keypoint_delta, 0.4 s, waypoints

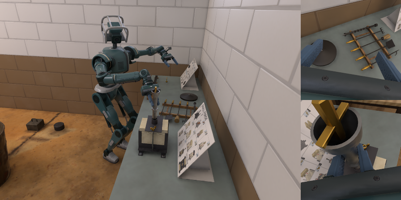R 41 515 1005, 32 61 -72, -91 -1 -41, 26. L 224 485 1770, 56 55 -62, -74 0 -67, 110. Base. Camera 826, 1 44 90, 100 -2 0

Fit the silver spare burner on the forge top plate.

R498509500480499490527500510 L500500501 B500500500
